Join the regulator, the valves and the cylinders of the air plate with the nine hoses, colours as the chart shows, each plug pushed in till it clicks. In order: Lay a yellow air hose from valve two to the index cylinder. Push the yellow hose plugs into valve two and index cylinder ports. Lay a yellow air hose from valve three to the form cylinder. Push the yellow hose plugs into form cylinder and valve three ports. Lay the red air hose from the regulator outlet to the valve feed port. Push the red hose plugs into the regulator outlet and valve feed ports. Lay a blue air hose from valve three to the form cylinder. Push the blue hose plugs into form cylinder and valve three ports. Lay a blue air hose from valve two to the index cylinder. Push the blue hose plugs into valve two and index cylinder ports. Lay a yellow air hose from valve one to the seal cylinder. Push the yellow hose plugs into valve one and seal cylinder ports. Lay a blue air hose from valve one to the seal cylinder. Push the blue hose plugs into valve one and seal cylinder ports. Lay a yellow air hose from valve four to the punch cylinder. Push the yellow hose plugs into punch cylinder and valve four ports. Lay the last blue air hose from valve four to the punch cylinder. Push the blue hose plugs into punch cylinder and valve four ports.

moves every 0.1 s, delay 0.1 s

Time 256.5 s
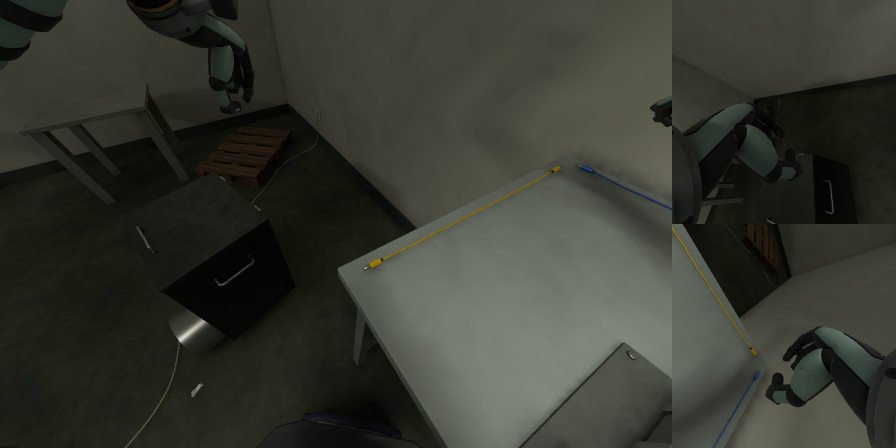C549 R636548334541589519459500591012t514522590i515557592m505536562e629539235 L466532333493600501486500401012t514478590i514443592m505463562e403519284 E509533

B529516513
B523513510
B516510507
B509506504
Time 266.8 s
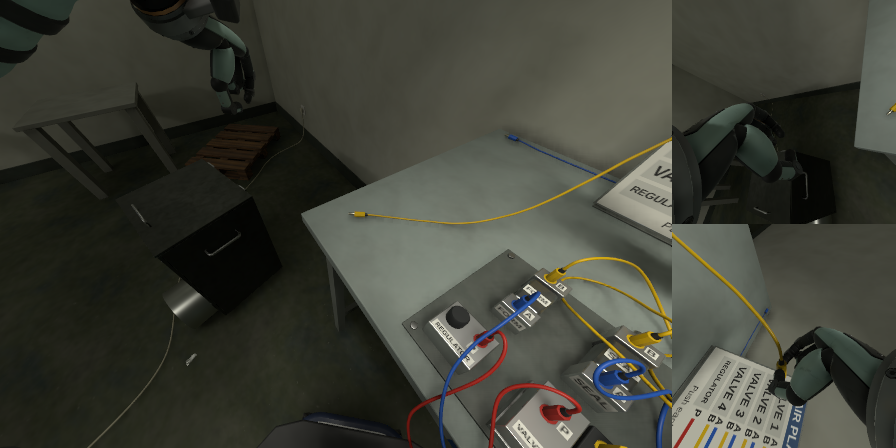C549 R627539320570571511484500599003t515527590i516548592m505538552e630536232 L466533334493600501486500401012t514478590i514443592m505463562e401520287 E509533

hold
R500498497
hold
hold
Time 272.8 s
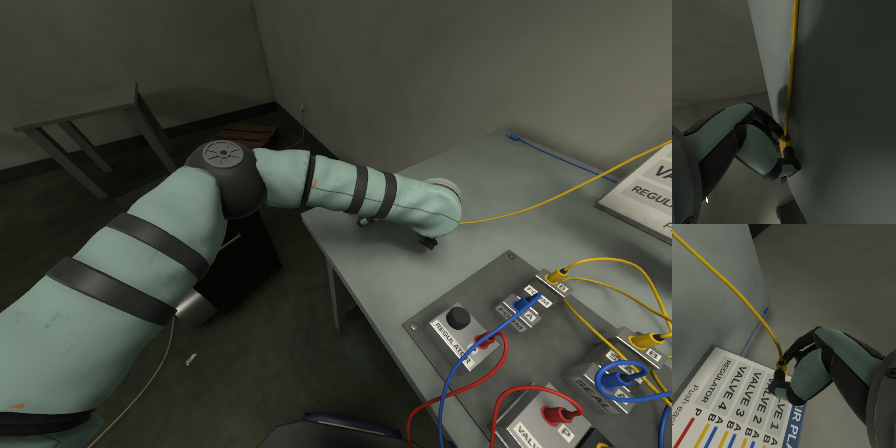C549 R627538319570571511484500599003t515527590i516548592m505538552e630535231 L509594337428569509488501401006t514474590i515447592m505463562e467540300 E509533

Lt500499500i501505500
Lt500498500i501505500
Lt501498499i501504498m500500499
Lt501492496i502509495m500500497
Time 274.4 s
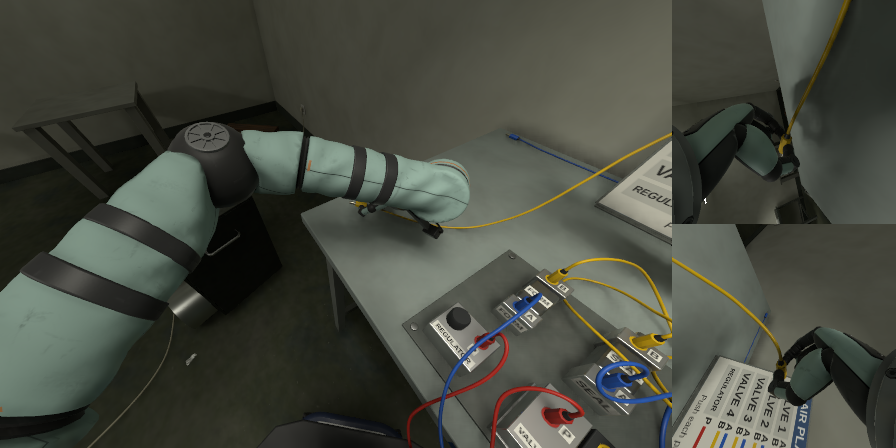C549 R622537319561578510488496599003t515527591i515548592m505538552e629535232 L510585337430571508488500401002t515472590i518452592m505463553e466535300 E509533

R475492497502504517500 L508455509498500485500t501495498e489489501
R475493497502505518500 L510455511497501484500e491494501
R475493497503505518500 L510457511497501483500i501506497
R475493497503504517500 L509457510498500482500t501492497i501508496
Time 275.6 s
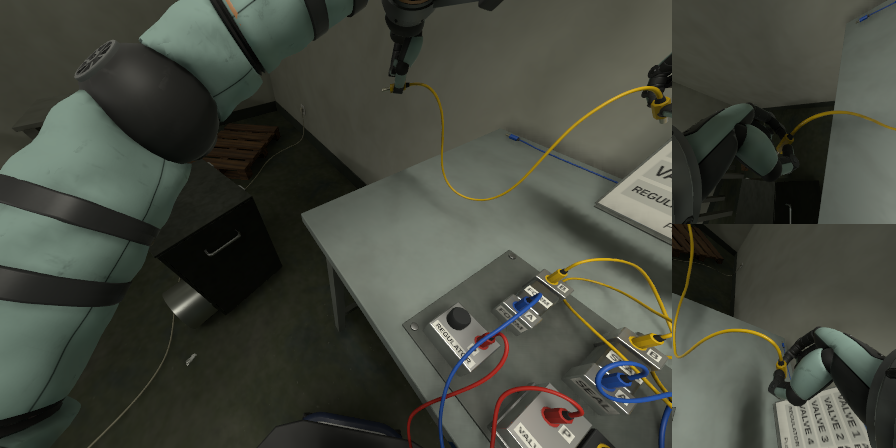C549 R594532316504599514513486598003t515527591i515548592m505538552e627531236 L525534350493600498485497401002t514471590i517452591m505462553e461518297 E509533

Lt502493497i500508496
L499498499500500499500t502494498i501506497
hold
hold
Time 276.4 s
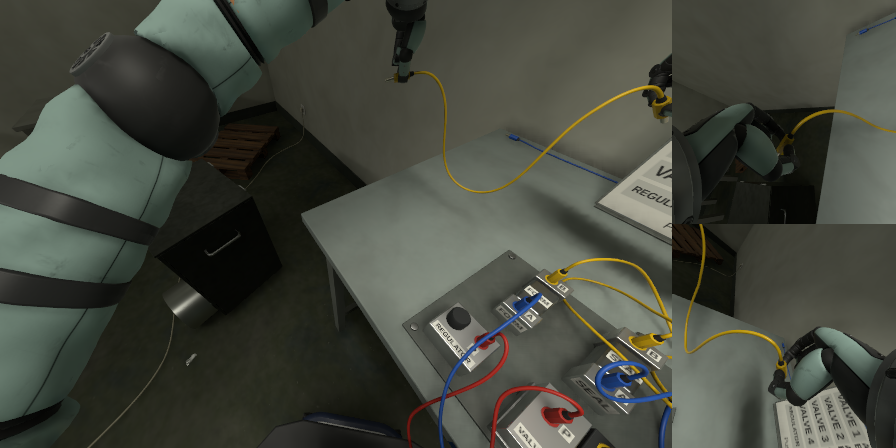C549 R594532316504599514513486598003t515527591i515548592m505538552e627531236 L526532351497600498485498401003t515472590i515452592m505462553e462517296 E509533

hold
L496507496501500504500
L493517493502500508500
L491527490502500511500
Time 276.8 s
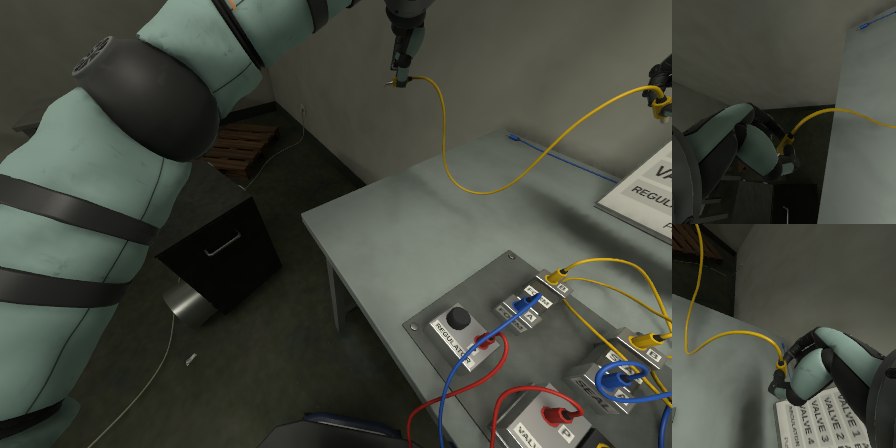C549 R594532316504599514513486598003t515527591i515548592m505538552e627531236 L525534350493600499485498401003t515472590i515452592m505462553e462518297 E509533

L489532488502500514500i501507497
L488536488502499517500t501491496i502508496
L489537487502499517500t501490495i502510495
L489539487502500517500t501489494i502511493
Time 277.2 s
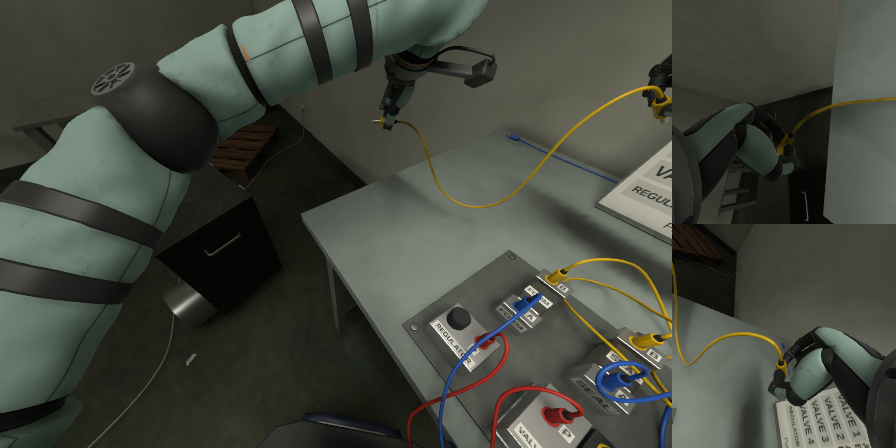C549 R594532316504599514513486598003t515527591i515548592m505538552e627531236 L520549346471596503486499401002t516472590i516452592m505462553e459522299 E509533

L488539487503500517500t501488494i502512493
L488538487503499517500t502487493i502513491
L488538488502499517500
L488538488502499516500i503513492
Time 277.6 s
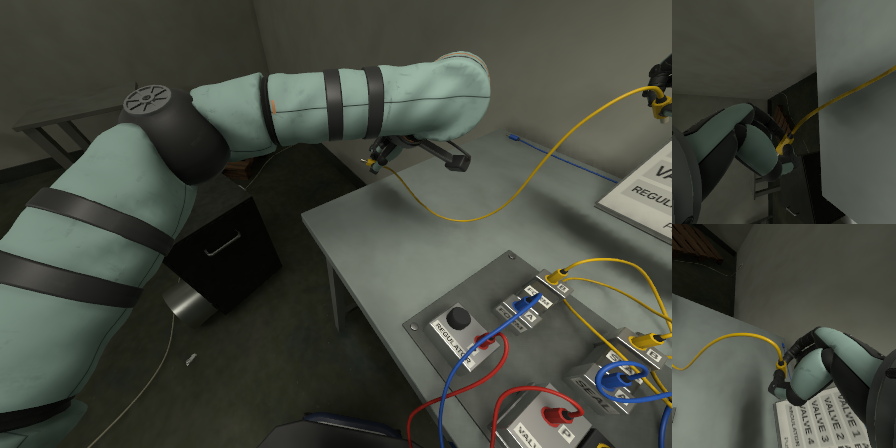C549 R594532316504599514513486598003t515527591i515548592m505538552e627531236 L514567341447585507487500401002t515471590i515452592m505462553e460527300 E509533

L489536488502499515500t501487494
L491531490502499512500e511517500
L494526492501500509500
L496522495500500505500t501489495i502511494
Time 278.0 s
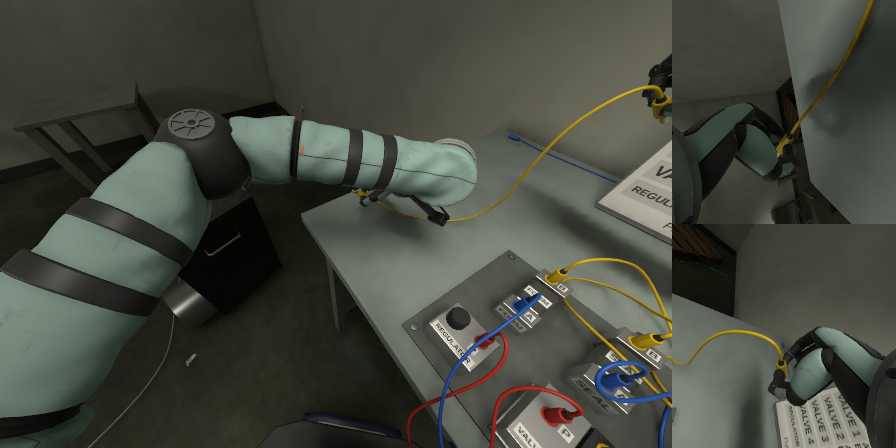C549 R594532316504599514513486598003t515527591i515548592m505538552e627531236 L510582337431572508488500401002t515471590i515452592m505462553e464532300 E509533

L497519498500500502500t501493497i501508496
L498519499t501494498i500506497
L499516499
L499509498
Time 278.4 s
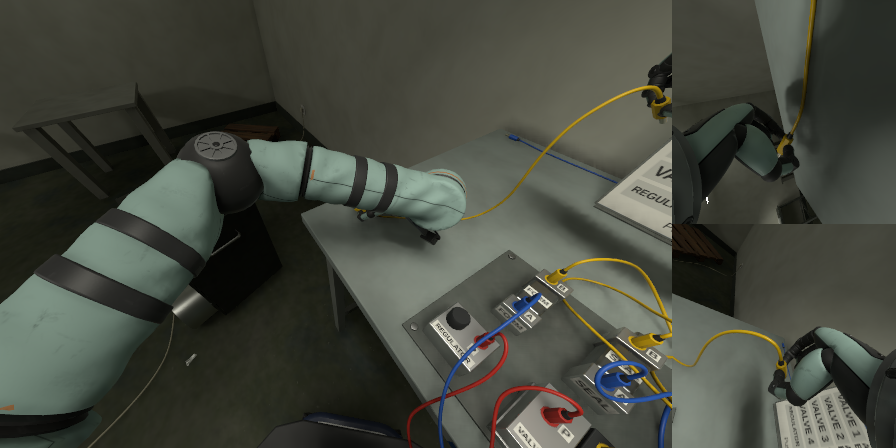C549 R594532316504599514513486598003t515527591i515548592m505538552e627531236 L509592336428569509488500401002t515472590i515452592m505462553e466537300 E509533

hold
L499498499
hold
hold
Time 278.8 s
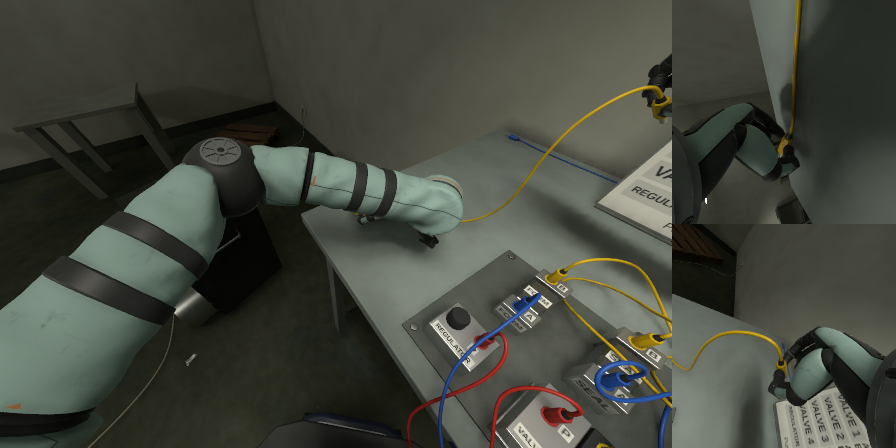C549 R594532316504599514513486598003t515527591i515548592m505538552e627531236 L509593336428569509488500401003t515472591i515452592m505462553e466539300 E509533

Lt501496498i501504498
Lt500499500i500501500
Lt500501500i500499500
Lt500501500i500499500
Lt500502499i500498499
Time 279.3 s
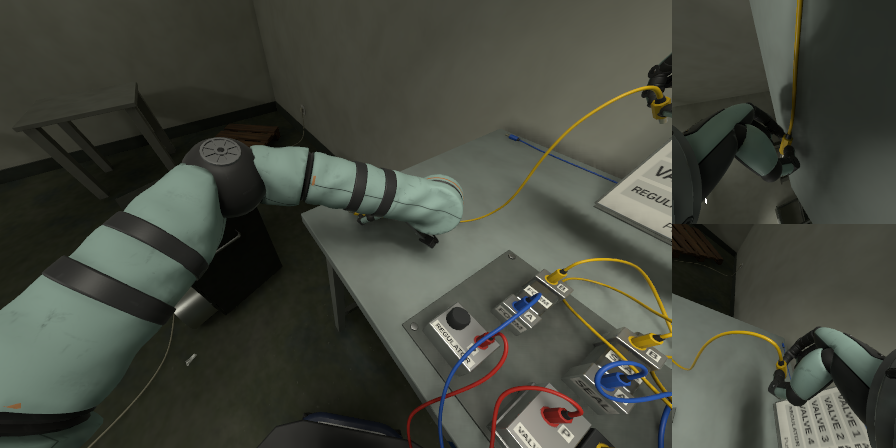C549 R594532316504599514513486598003t515527591i515548592m505538552e627531236 L509593336428569509488500401004t515473591i515451593m505462553e466539300 E509533

Lt500503500i500498500
Lt500507500i499492499m500501502
Lt499505500m500501506
Lt499502500m500502506
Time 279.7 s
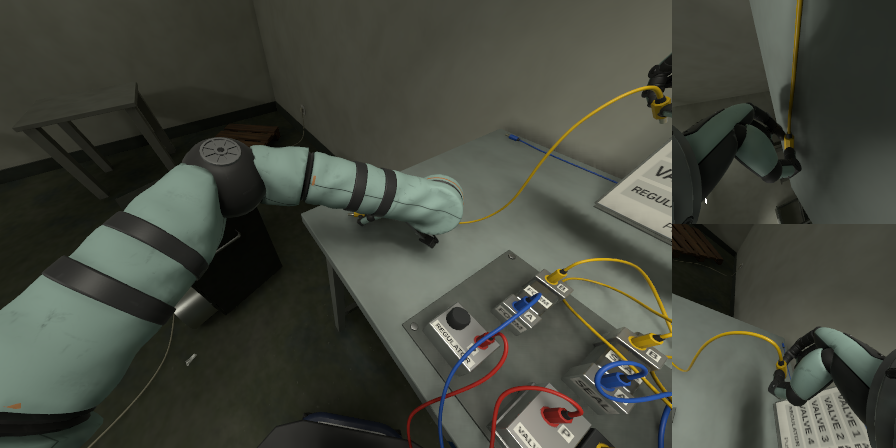C549 R594532316504599514513486598003t515527591i515548592m505538552e627531236 L509593336428569509488500401010t515477591i515447592m505462553e466539300 E509533

Lm500500506
L499497499i500501500m500500505
L499491499t500497499i500504499m500500502
L499485499t500499500i500501500m500500502
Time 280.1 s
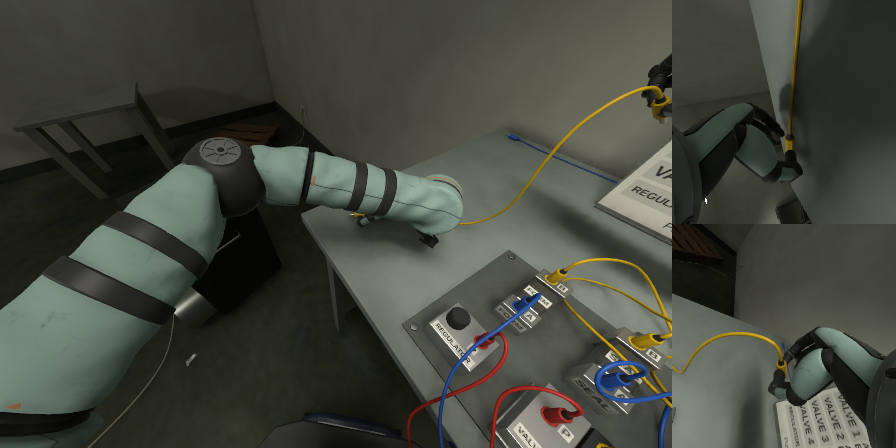C549 R594532316504599514513486598003t515527591i515548592m505538552e627531236 L509593336428569509488500401013t514479591i514442591m505464561e466539300 E509533

L499483498
L498485498
L498490499
L499496499
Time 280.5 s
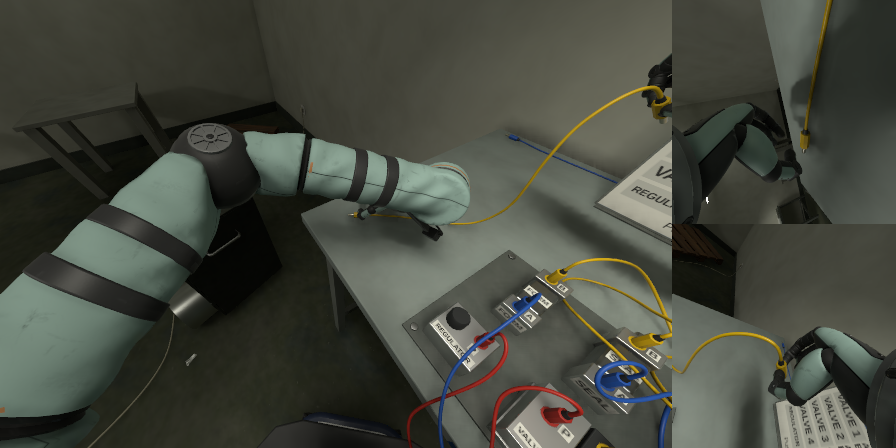C549 R594532316504599514513486598003t515527591i515548592m505538552e627531236 L509587336429569509488500401012t514478590i514443591m505464563e466535300 E509533

hold
hold
hold
L499503498501497500500
L499508498501495500500
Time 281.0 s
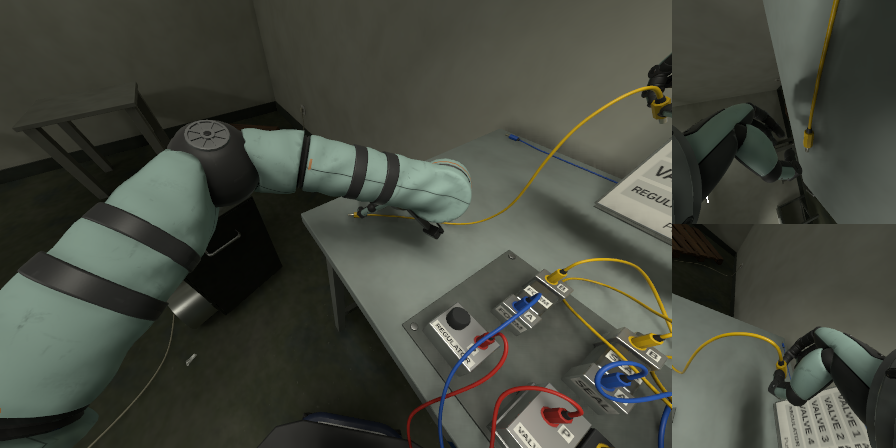C549 R594532316504599514513486598003t515527591i515548592m505538552e627531236 L509586336428569509488500401012t514478590i514443591m505464563e466534300 E509533

L499510499500495500500e506512499
L499511498500496499500e504514500
L499510498
L498508499500500500500
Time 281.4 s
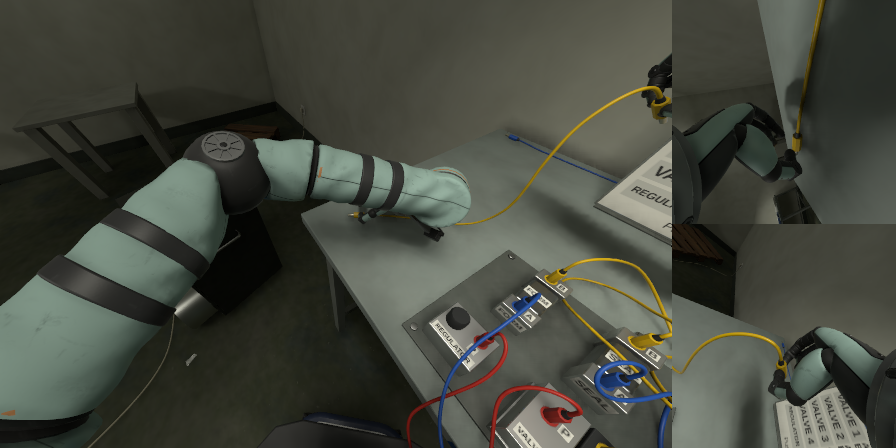C549 R594532316504599514513486598003t515527591i515548592m505538552e627531236 L509591336428570504495500400012t514478590i514443591m505464563e468538299 E509533

L498505499
L499503499
hold
hold
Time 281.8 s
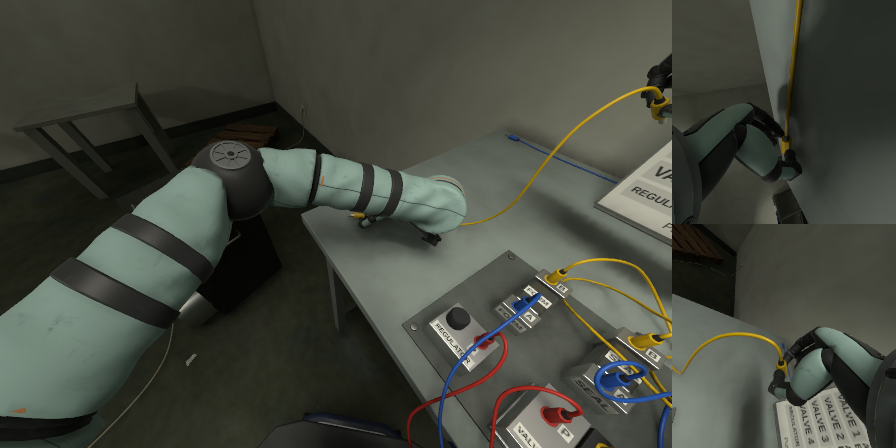C549 R594532316504599514513486598003t515527591i515548592m505538552e627531236 L509595336428569504495500400012t514478590i514443591m505464563e469540300 E509533

Lt501500500
hold
Lt501498500i500502500
Lt501495500i501505500
hold
Li501505500
Li500505500
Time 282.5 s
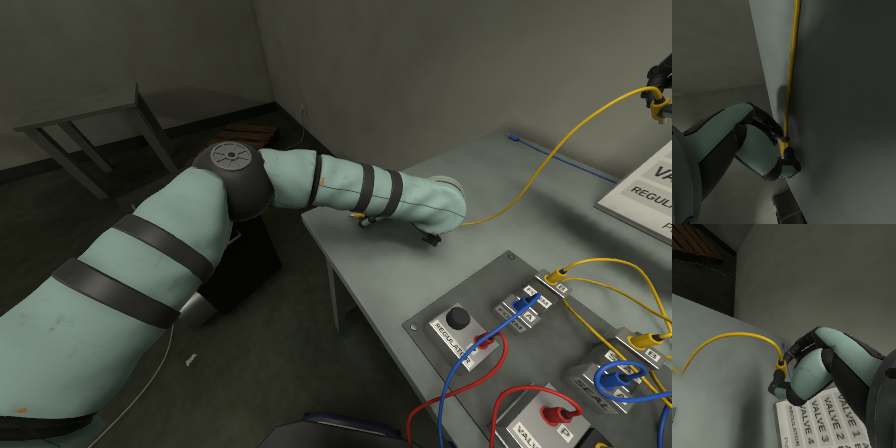C549 R594532316504599514513486598003t515527591i515548592m505538552e627531236 L509595336428569504495500400007t514475590i515447591m505464563e469540300 E509533

hold
Lt500501500i499500500
Lt501497498i501504498m500500499
Lt501492496i502509495m500500497
